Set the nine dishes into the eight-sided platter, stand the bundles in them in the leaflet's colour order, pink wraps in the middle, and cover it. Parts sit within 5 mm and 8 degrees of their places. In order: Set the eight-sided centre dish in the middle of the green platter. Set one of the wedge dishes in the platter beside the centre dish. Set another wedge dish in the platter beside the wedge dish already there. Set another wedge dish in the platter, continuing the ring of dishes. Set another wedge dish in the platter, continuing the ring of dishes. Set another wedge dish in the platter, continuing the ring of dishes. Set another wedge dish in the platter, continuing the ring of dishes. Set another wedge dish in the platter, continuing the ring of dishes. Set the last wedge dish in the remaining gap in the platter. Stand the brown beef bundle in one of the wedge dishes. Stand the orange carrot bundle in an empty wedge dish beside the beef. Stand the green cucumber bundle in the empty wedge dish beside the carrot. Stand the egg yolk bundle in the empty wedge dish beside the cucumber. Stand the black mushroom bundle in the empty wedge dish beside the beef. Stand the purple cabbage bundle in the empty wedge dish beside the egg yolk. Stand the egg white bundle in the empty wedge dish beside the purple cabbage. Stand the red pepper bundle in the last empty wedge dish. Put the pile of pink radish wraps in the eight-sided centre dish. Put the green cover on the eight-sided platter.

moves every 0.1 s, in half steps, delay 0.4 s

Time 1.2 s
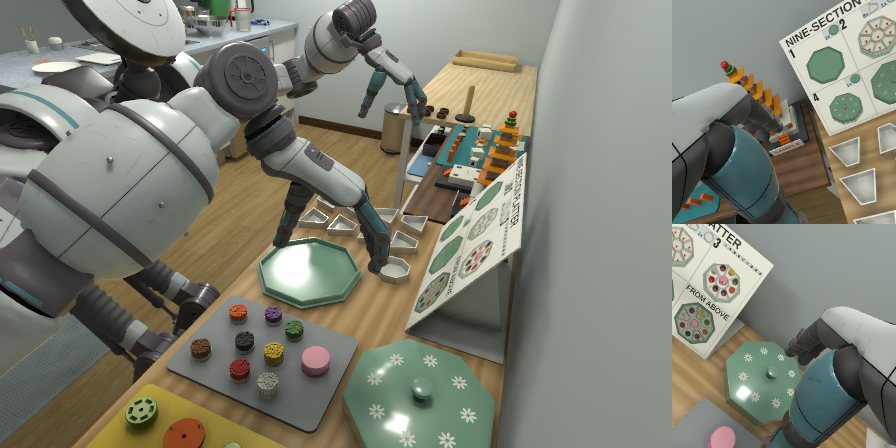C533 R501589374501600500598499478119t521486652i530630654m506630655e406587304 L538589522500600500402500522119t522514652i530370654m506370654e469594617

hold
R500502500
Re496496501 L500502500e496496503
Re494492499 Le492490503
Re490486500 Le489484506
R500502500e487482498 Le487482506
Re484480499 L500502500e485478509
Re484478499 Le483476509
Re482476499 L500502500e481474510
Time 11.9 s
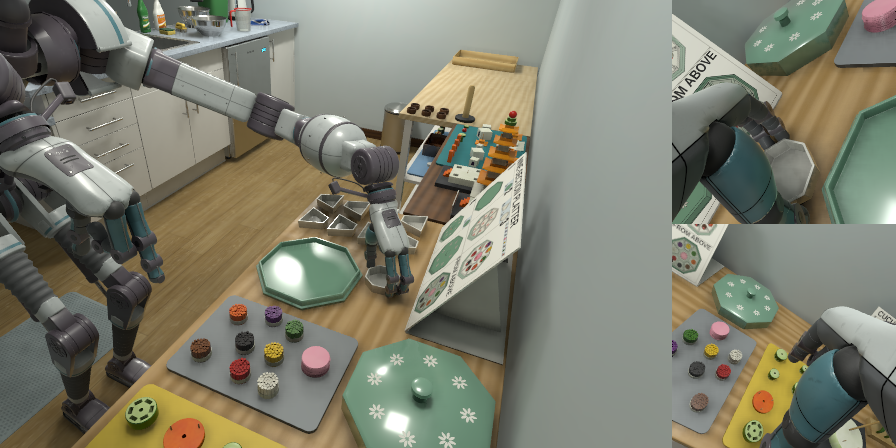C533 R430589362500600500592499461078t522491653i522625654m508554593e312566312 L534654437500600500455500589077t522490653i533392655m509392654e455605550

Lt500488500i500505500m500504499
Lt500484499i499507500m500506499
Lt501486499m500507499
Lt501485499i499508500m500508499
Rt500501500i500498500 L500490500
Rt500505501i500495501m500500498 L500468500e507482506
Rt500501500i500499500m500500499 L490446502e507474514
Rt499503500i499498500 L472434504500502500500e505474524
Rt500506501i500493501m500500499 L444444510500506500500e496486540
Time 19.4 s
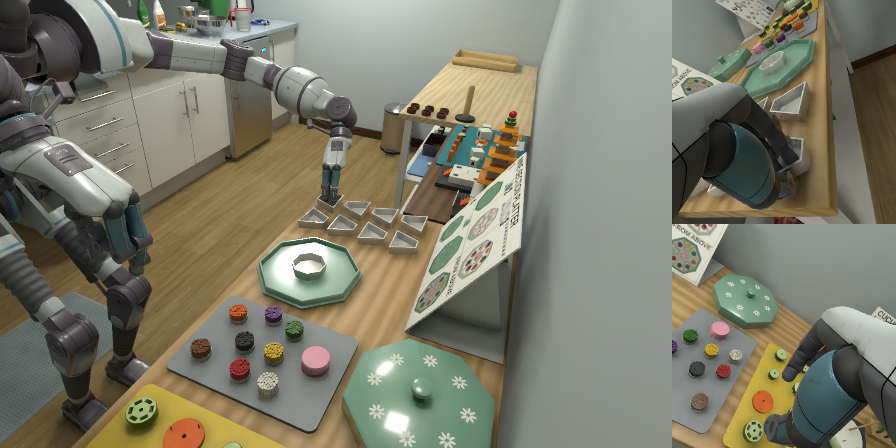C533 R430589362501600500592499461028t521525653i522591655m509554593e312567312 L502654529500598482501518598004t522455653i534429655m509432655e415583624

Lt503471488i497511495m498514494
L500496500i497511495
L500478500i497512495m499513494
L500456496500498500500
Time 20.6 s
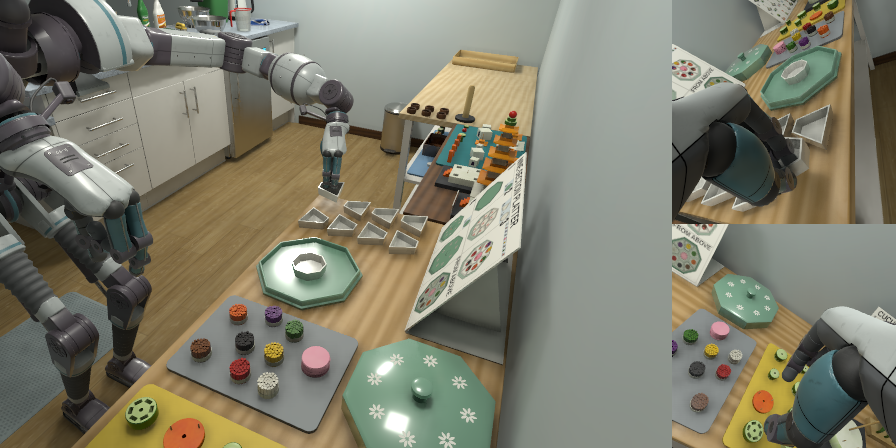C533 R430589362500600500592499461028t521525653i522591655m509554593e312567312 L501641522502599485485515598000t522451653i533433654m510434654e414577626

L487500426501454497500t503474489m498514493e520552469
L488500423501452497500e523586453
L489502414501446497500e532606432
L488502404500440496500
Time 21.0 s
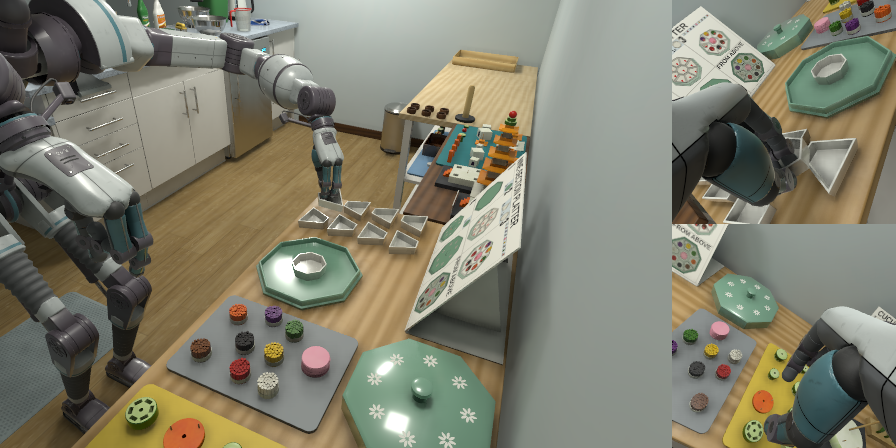C533 R430589362500600500592499461028t521525653i522591655m509554593e312567312 L499640506505599489453512587000t522451653i533433654m510434654e416579624

L487498398502436493500
L487498398502436493500
L488502404500440494500
L487506415500448494500e538578362
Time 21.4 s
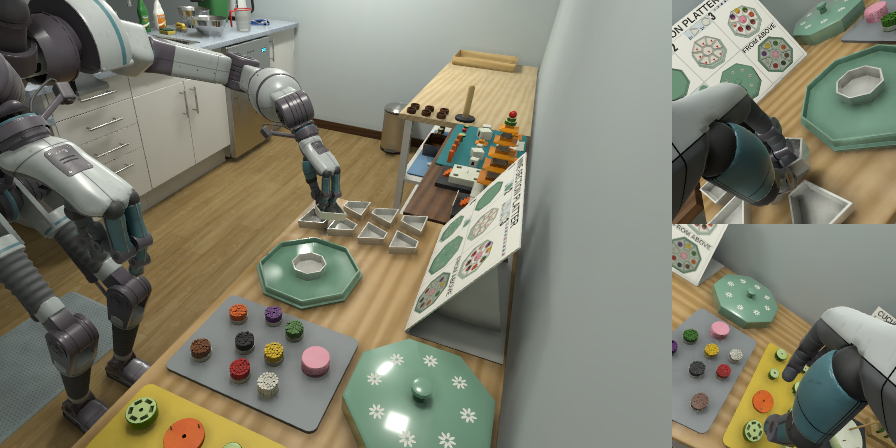C533 R430589362500600500592499461028t521525653i522591655m509554593e312567312 L497640490508599492425512566000t522451653i533433654m511435654e422594615

L488514440502462495500
L491522465503478497500
L497520486501490497500
L499510496
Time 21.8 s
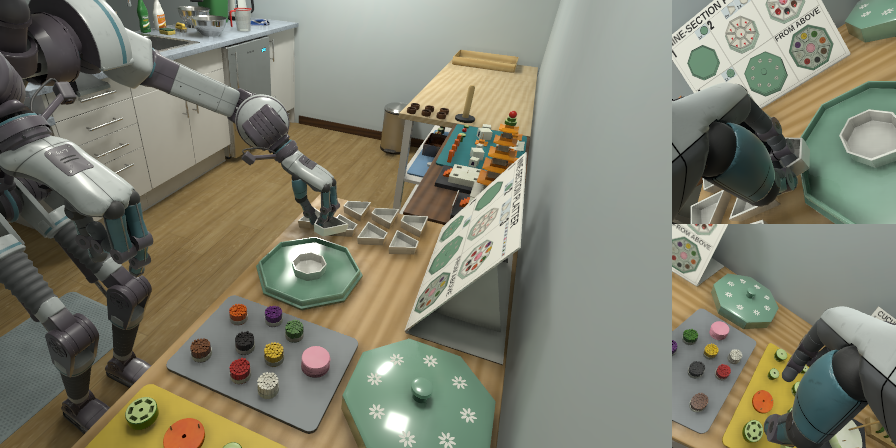C533 R430589362500600500592499461028t521525653i522591655m509554593e312566312 L495640469514599495405515526000t522451653i533433654m511435654e432618588

hold
hold
L499504496504506499500
L496508495505510496500
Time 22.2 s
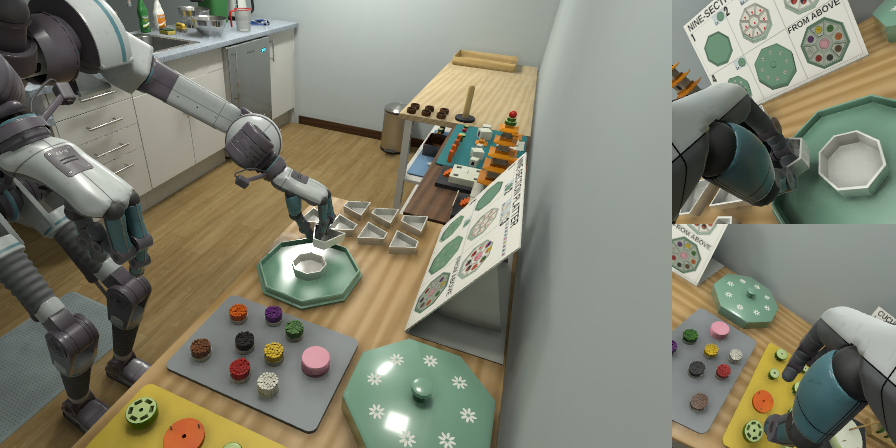C533 R430589362500600500592499461028t521525653i522591655m509554593e312566312 L493644461517598498402517507000t522451653i533433654m511435654e435626573

L497514497503508497500
L497520499
L500524500t502474489i498511495m497514492
L500524500
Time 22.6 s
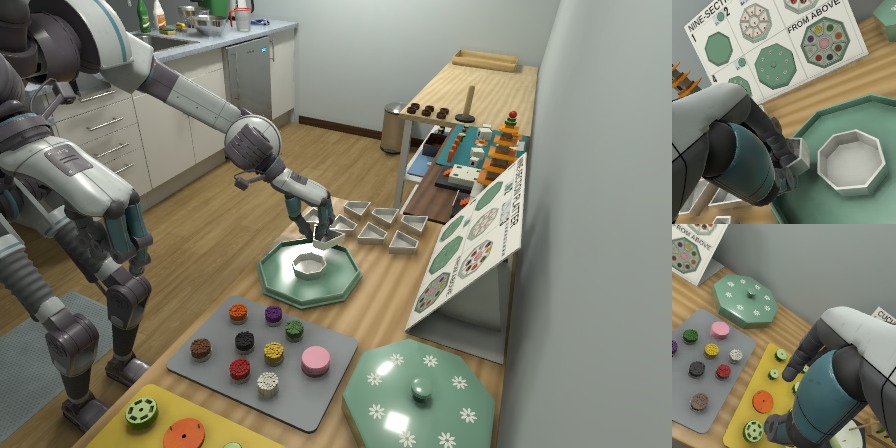C533 R430589362501600500592499461028t521525653i522591655m509554593e312566312 L493644460518598499402518509000t522451653i533433654m511435654e434626573

L500522500
L500520500
L500512500
hold
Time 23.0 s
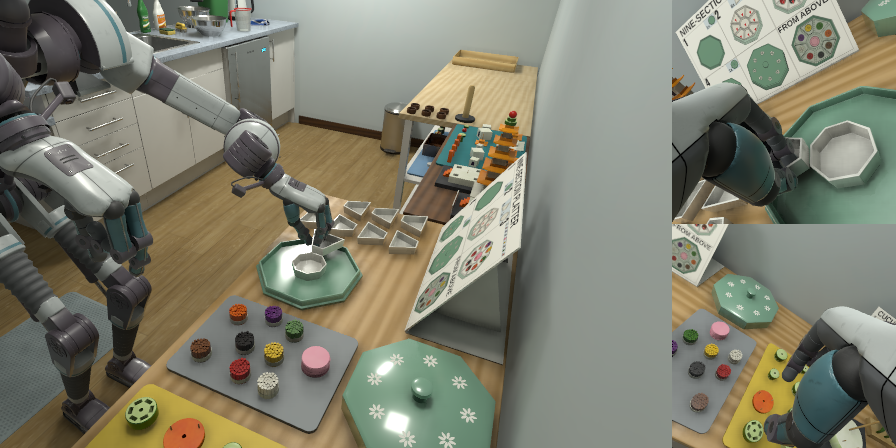C533 R430589362501600500592499461028t521525653i522591655m509554593e312566312 L493648460519598500403519513000t522451653i533433654m511435654e433627574

hold
L500502500t500487495i499506498m498507496
Lt500501500i500501500m500501500
L500502500i500499500m500499500
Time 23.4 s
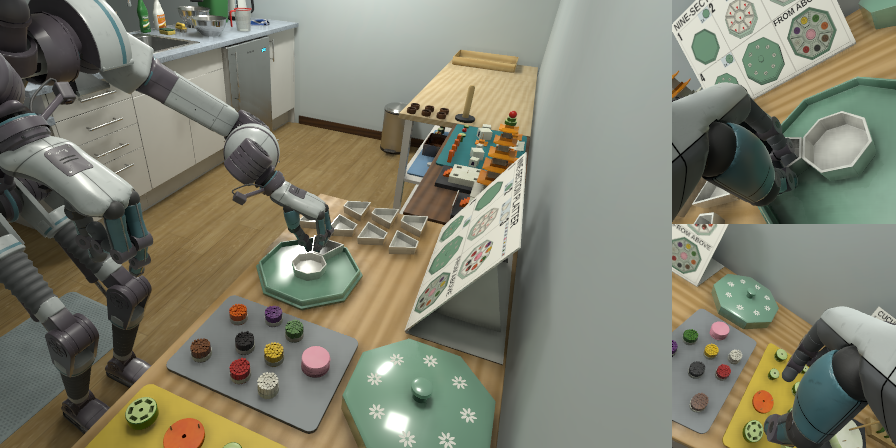C533 R430589362500600500592499461028t521525653i522591655m509554593e312566312 L493652460519598500403519513000t523452653i533432654m512435654e432628575

hold
Lt500500499i500499500m500499500
L500498500i500499500m500499500e505494502
L500480500t500504500i500495500m500495500e509488501
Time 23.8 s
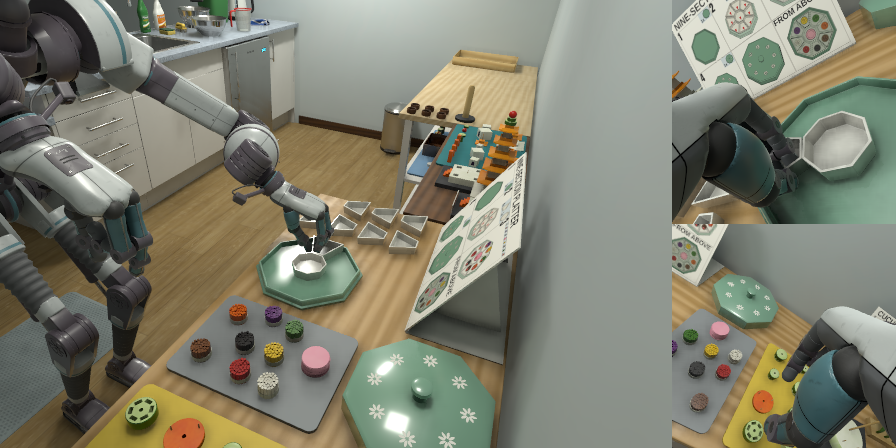C533 R430589362501600500592499461028t521525653i522591655m509554593e312566312 L493652460519598500403519513000t523453653i534432654m512434654e432628575

L500460504t499502500i500497499e512484504
L496450525500506500500t499505501i500495500m499492500
L492454552501514502500t499507500i500493500m498491500
L489468583499520503500i500493501
L484488604499526503500i500496500e452424640
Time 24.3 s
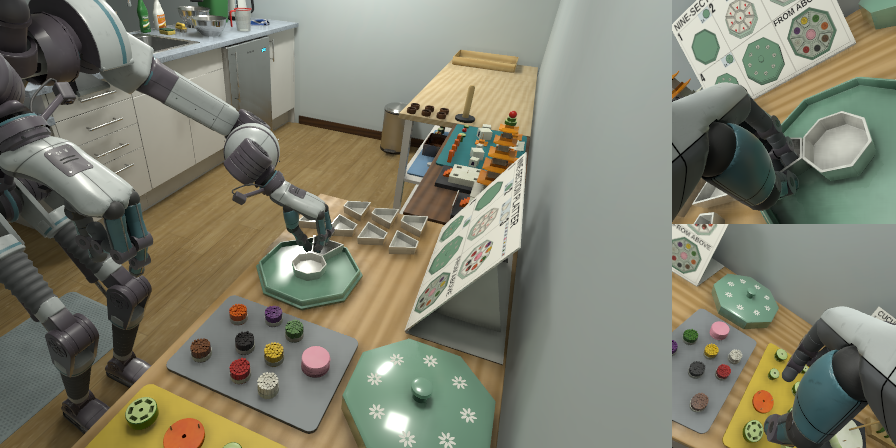C533 R430589362500600500592499461028t521525653i522591655m509554593e312566312 L493651460519598500403519513004t523455653i534429654m512432654e433627575

L482498611499528503500m499499500e441404650
L481498610497528503500
L481504599498526505500
L487506584497522503500
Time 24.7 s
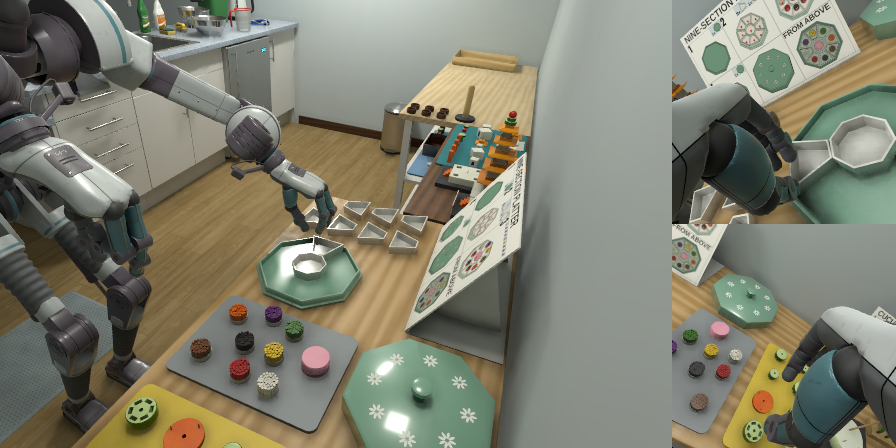C533 R430589362501600500592499461028t521525653i522591655m509554593e311566312 L491642470519598498404519521019t522462653i534422654m510422654e431619587

L491516555499514503500
L496524529499508503500
L500520511
hold
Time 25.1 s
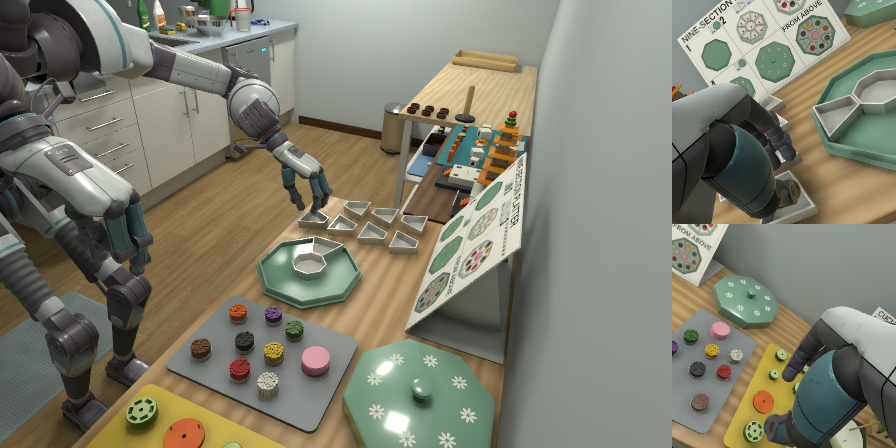C533 R430589362501600500592499461028t521525653i522591655m509554593e311566312 L487642492517598494410518539022t522463653i534421654m509421654e418598616

hold
hold
L498516501
L497534499500498500500t500499500m500501500
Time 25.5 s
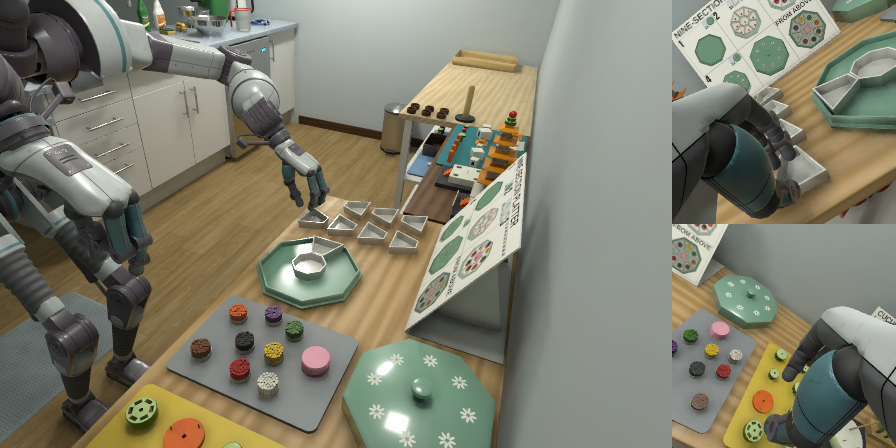C533 R430589362501600500592499461028t521525653i522591655m509554593e311566312 L486645500515599492413517546022t522463653i534421654m509421654e412589624

L497542499t500496500i500503500m500504500
L500536500m500504500
L500522500i500503500m500504500
Lt499497500i500503500m500505500
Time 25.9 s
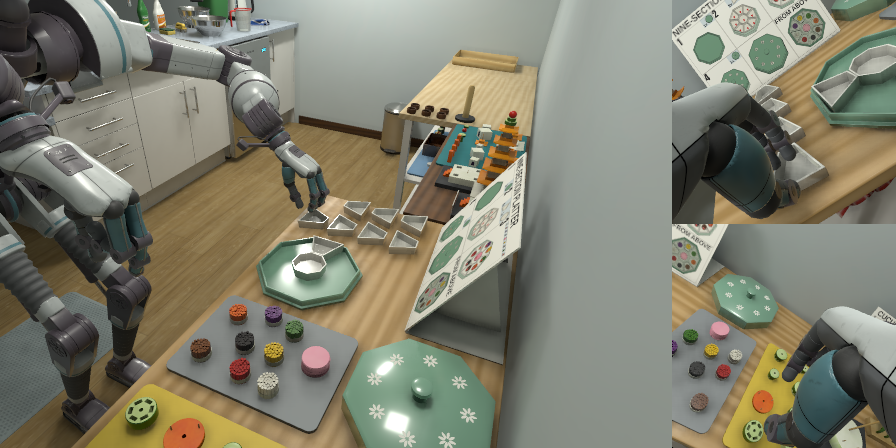C533 R430589362501600500592499461028t521525653i522591655m509554593e311566312 L486648500515599492413517546022t522463653i534420654m509421654e412589624

Li500503500
Lt500497500i500503500m500505500
Lt500497500i500504500m500505500
Lt500497500m500505500
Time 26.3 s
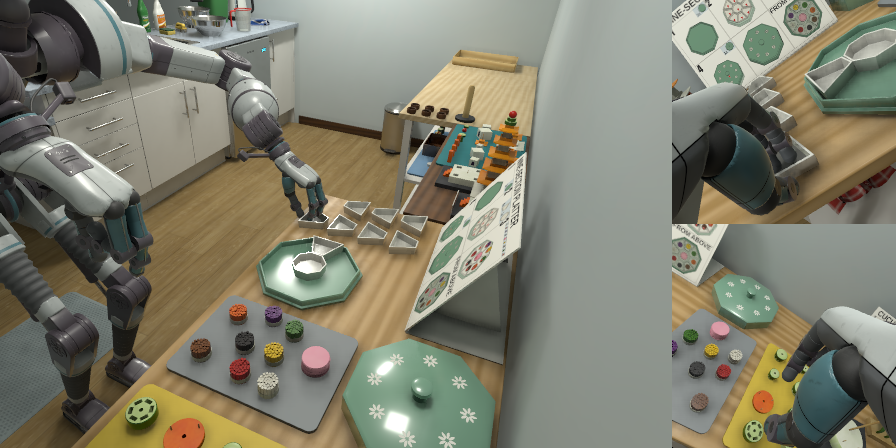C533 R430589362501600500592499461028t521525653i522591655m509554593e311566312 L486654500515599492412517545013t522459653i534424654m509426654e411593623

Lt500497500i500504500m500505500
Lt500497500i500504500
Lt500501500i500504500m500499500
Li500504500m500499499
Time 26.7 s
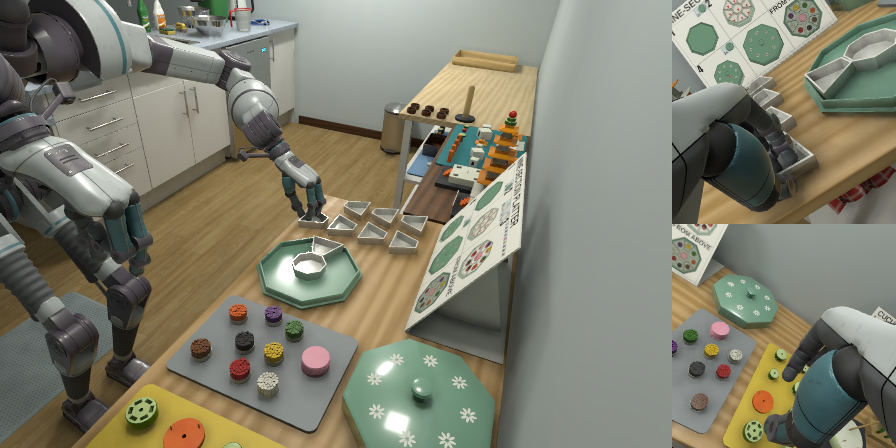C533 R430589362501600500592499461028t521525653i522591655m509554593e311566312 L486654500515599492412517545006t521456653i534428654m509431654e411593623

L498498501t500499500m500501499
L500478500t501489497i499503498m499507497
L499456498500502500500t502479493i498507496m499511495
L499438485500510500500t503472489i497511495m498514494
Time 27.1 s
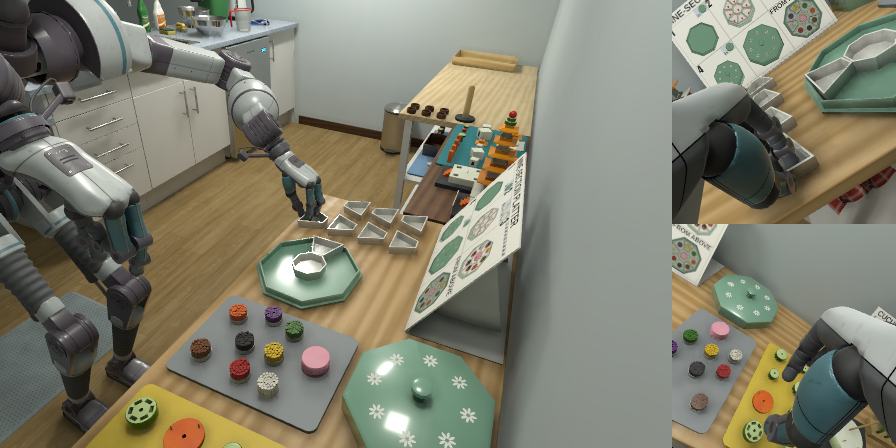C533 R430589362501600500592499461028t521525653i522591655m509554593e311566312 L486654500515599492412517545002t521456653i534432654m509432655e411593623

L497434469500520500500t503474490
L498452443501538502500e531498480
L496478420501554502500i498512495e540516466
L494494410501560502500e545528455
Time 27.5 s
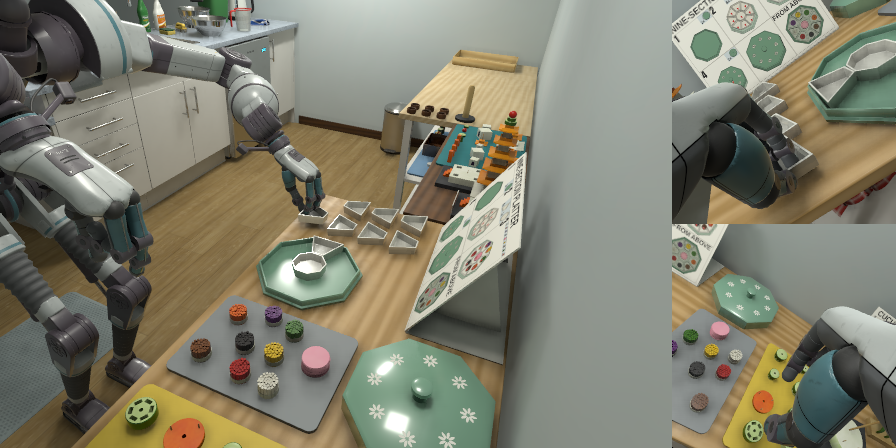C533 R430589362500600500592499461028t521525653i522591655m509554593e312566312 L485648499515599492413517546000t522453653i533433654m509435654e412591624

L494498410498560501500
L494500417496556500500
L495506429496548500500
L495518453498534501500
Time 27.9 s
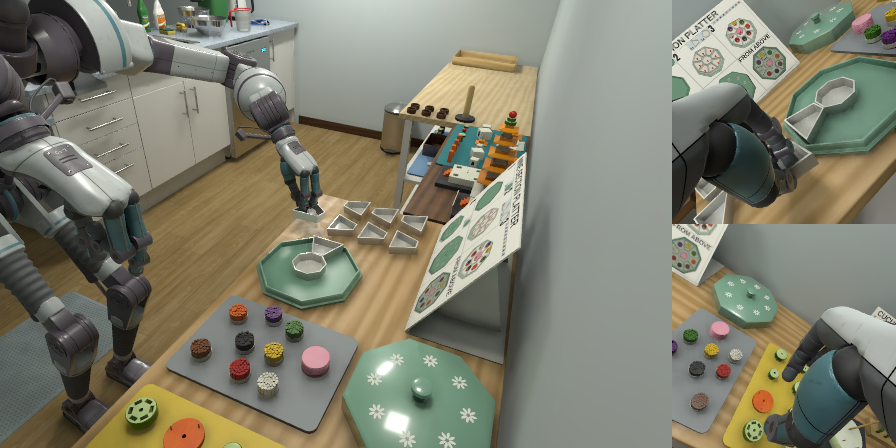C533 R430589362500600500592499461028t521525653i522591655m509554593e312567312 L484639486512599489431516571000t522452653i533433654m508436654e418591620

L496524474498520501500
L498518488
hold
Lt502475490m500512493
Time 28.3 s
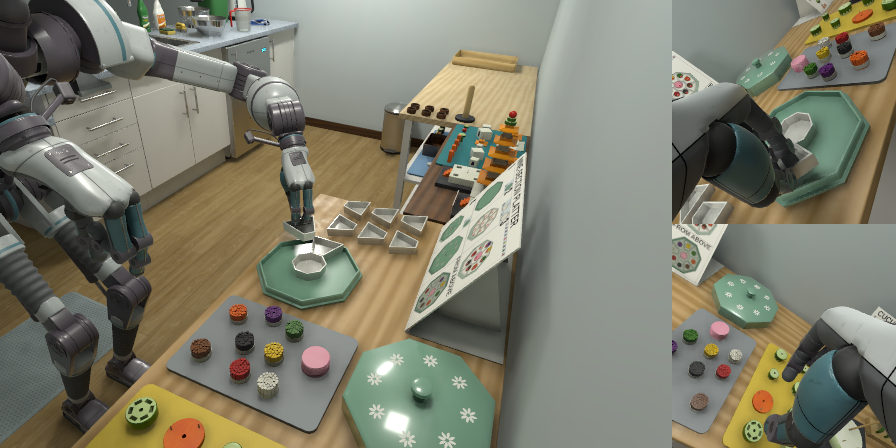C533 R430589362500600500592499461028t521525653i522591655m509554593e312566312 L483640470507599485462517591000t522452653i533433654m508435654e427597608

hold
hold
L500504500496506495500
L501510502493510492500
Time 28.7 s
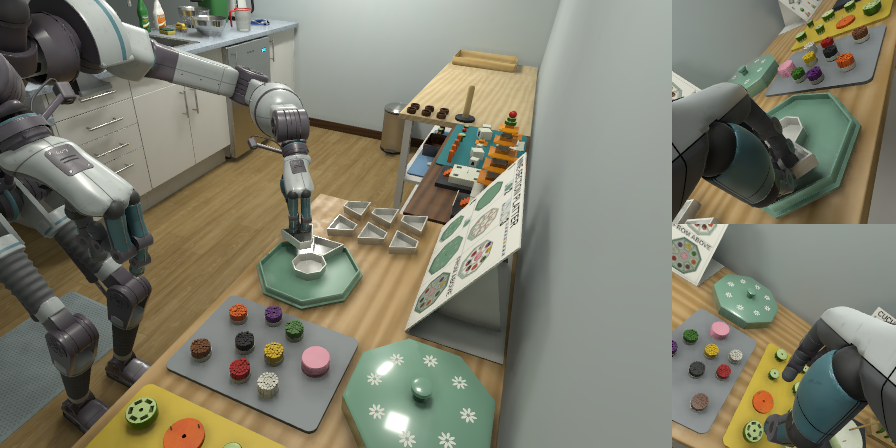C533 R430589362500600500592499461028t521525653i522591655m509554593e312566312 L482643467506599484467517593000t522452653i533433654m508435654e429600605

L499518503493508494500
L498526501
L500530500
L500526500
